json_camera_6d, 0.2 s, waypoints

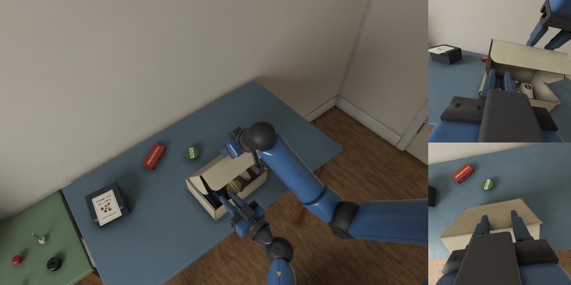R 55 15 978, -30 14 94, 78 -53 33, 50. L 41 173 934, -62 -56 56, 78 -53 33, 20. Base. Camera 1000, -8 -61 -79
{"right": {"position": [0.055, 0.015, 0.978], "rotation": [-0.550, -0.834, -0.047, 0.781, -0.533, 0.327], "gripper": 0.050}, "left": {"position": [0.041, 0.173, 0.934], "rotation": [-0.109, -0.642, -0.759, 0.781, -0.528, 0.334], "gripper": 0.020}, "base": [0.000, 0.000, 0.000]}

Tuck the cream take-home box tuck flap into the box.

{"right": {"position": [0.055, 0.015, 0.978], "rotation": [-0.549, -0.834, -0.046, 0.781, -0.532, 0.327], "gripper": 0.050}, "left": {"position": [0.060, 0.144, 0.913], "rotation": [-0.114, -0.647, -0.754, 0.779, -0.529, 0.337], "gripper": 0.020}, "base": [0.000, 0.000, 0.000]}
